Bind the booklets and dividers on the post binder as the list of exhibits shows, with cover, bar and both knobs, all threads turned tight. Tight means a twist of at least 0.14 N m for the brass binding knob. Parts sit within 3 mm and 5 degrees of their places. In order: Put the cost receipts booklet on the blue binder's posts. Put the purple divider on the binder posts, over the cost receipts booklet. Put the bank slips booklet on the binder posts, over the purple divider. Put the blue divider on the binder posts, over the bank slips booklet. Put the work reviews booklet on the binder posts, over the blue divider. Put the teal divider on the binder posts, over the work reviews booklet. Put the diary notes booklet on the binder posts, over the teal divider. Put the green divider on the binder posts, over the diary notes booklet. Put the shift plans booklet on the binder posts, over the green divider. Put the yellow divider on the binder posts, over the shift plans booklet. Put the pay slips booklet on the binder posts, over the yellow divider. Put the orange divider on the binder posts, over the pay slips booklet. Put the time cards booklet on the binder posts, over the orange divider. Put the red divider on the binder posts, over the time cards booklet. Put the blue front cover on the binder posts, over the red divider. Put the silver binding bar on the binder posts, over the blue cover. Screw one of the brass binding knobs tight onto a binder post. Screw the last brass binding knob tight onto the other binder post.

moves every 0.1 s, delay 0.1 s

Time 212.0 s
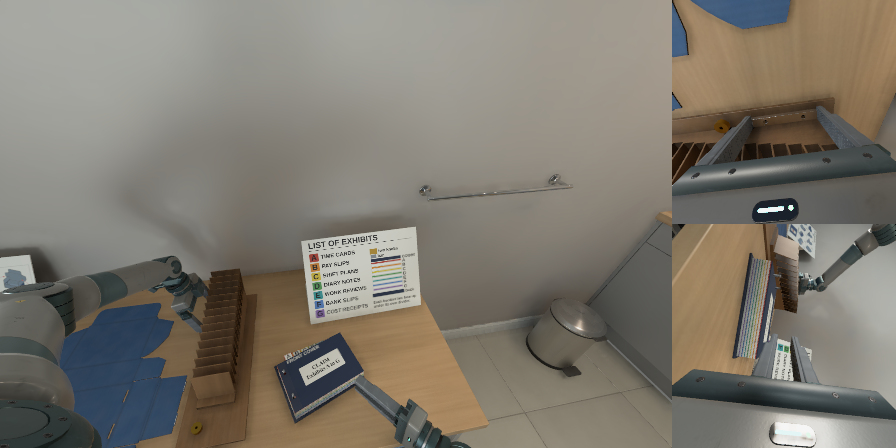C536 R514686331424505565496400503024e623627258 L389706393524597504482500598119e370595317

L494453488
L496445481
L499441475
L501439470
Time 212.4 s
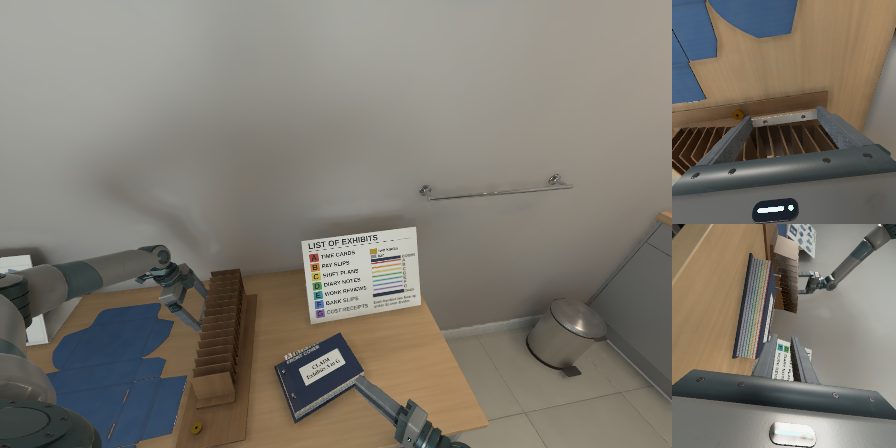C536 R514686331424505565496400503024e623627258 L387689388523597505482499598119e360582310

L503438468
L508441467500499499500
L517447465
L532463463499497499500
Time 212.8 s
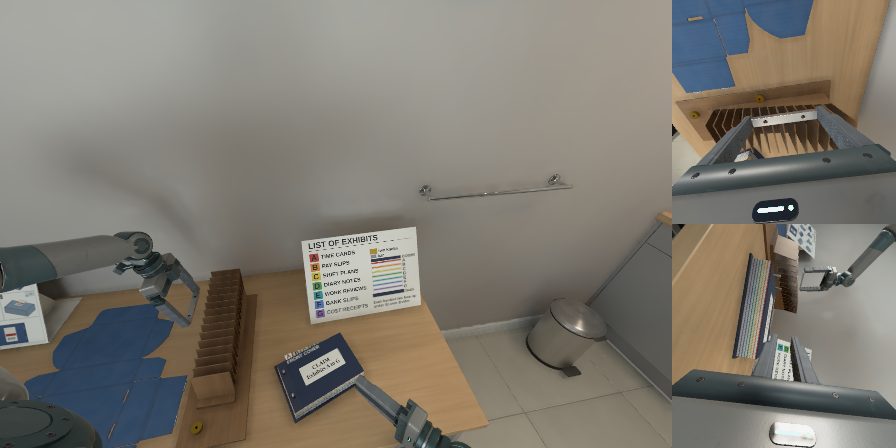C536 R515686332424505565496400503024e623627258 L390669377523597506481499598119e351565301

L545478463499495499500
L555493465499494499500
L558501467500494500500
L560505467500494500500
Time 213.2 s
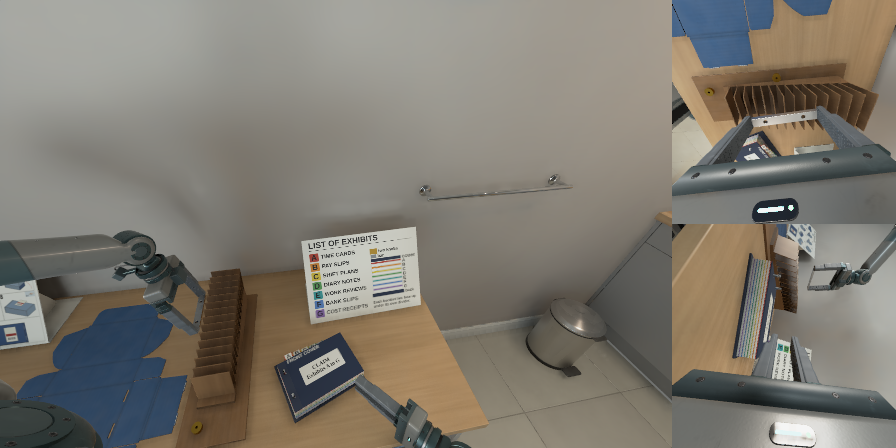C536 R514686332424505565496400503024e623627258 L409665364522597507474499597119e349559298

L560505468500493499500
L560505467499493499500
L560506468499493499500
L560509468499494499500e513530518
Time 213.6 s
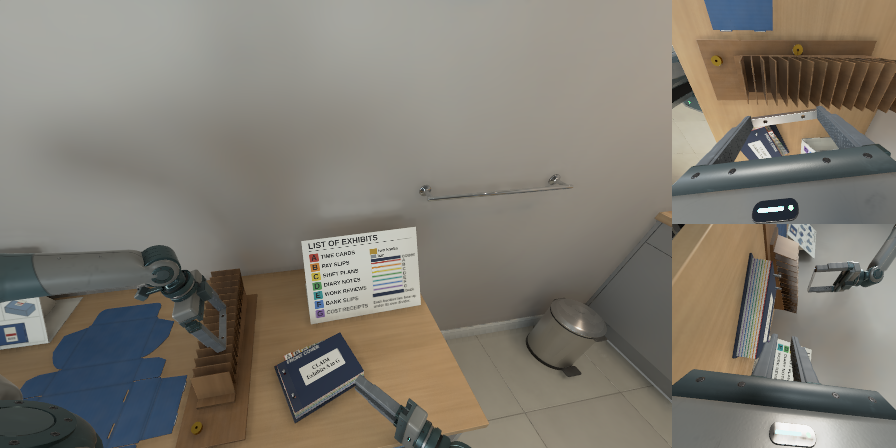C536 R514686332424505565496400503024e623627258 L426667355522597508467500594119e351566301

L559511470500494499500
L559514471500494500500
L559517472500494500500
L558520472500494500500
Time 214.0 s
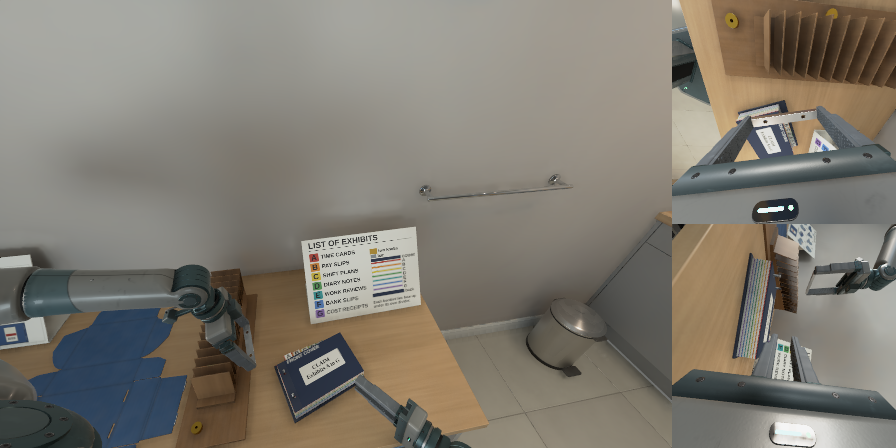C536 R514686332424505565496400503024e623627258 L447672345522597510460500592119e358579308

L557522473500494500500
L552526475500494500500
L546529478500494500500
L531529485
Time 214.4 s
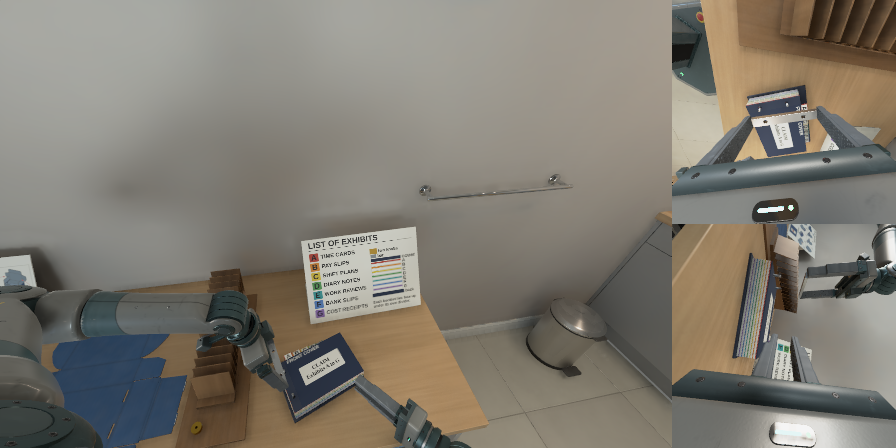C536 R514686332424505565496400503024e622627258 L466682337521597511453500588119e369598314

L517526491
L506519496
L502513498
L500507499
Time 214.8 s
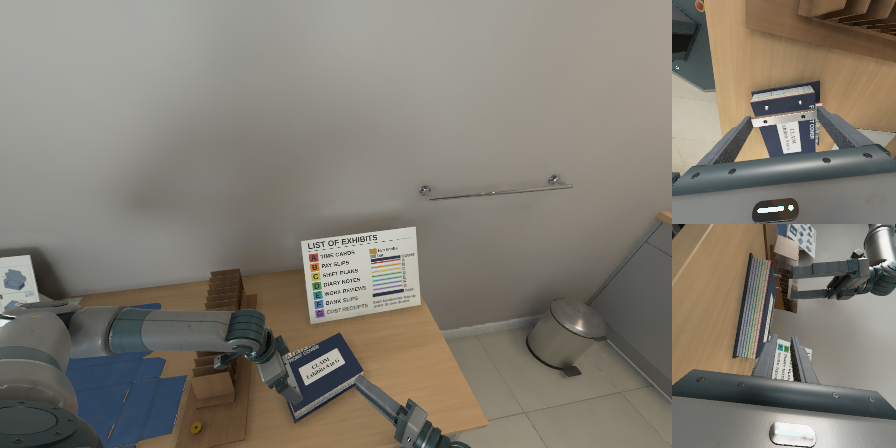C536 R514686332424505565496400503024e623627258 L469689335521597511452500588119e373605314

L500503499
hold
hold
hold
L497499498501499499500
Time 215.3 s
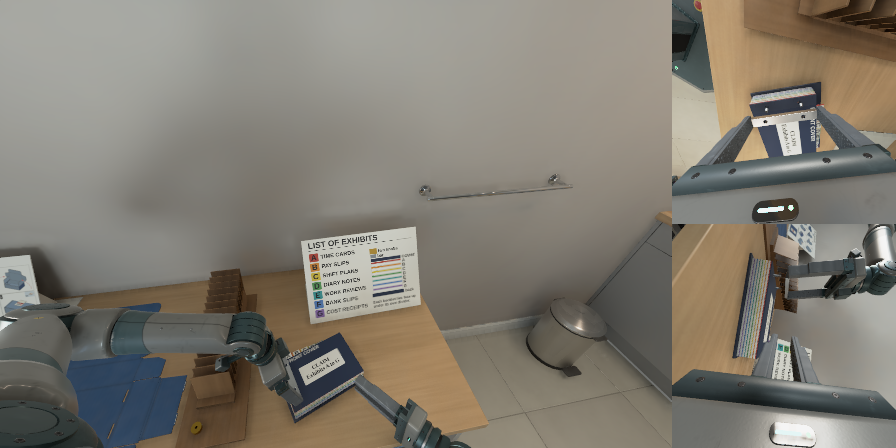C536 R514686332424505565496400503024e622627258 L469690335521597511452500588119e373605314

L495500496501498499500
L494501496
L496502496
L498504498
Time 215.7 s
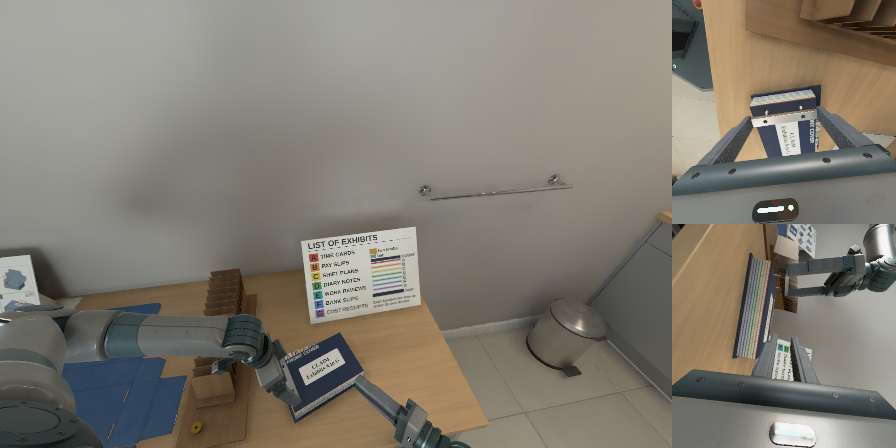C536 R514686332424505565496400503024e623627258 L467690335521597513450500587119e372605312

L499506498
L500507499
L500509499
L501510499
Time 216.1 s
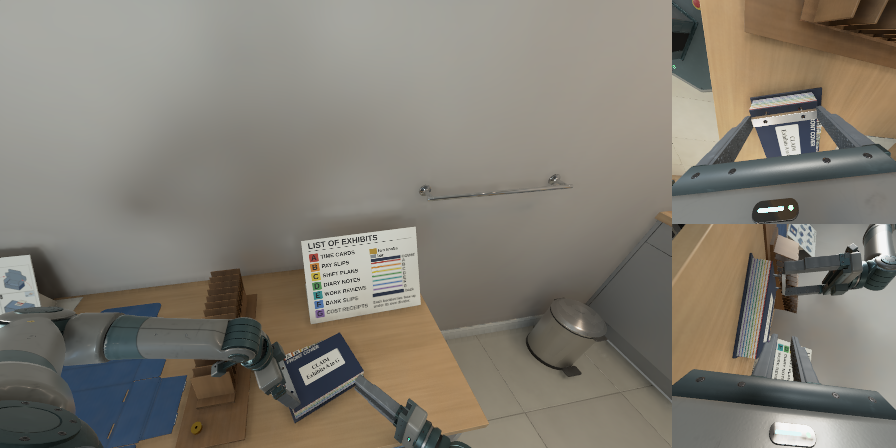C536 R514686332424505565496400503024e622627258 L467693335521597512450500587119e372606312

L501511499
L501510498
L500509499500500500510
hold
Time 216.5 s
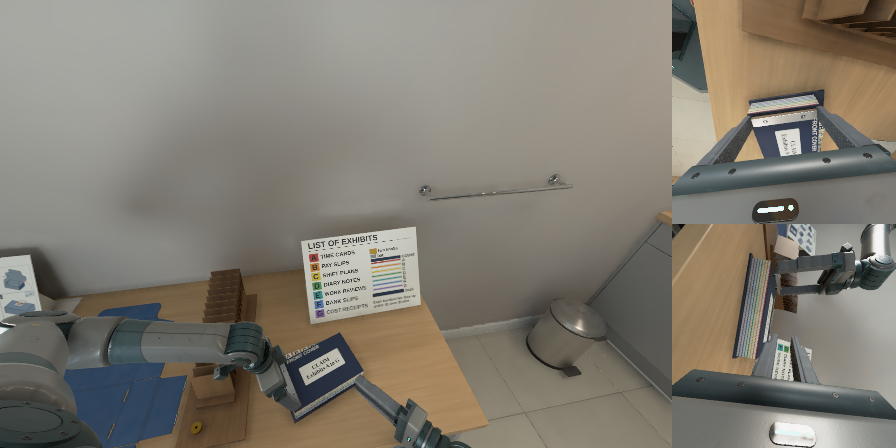C536 R514686332424505565496400503024e622627258 L467697335521597512450500587128e373607311

L500502499
hold
L500498498
L500489499e499494504
L499478498500498500460e497489506
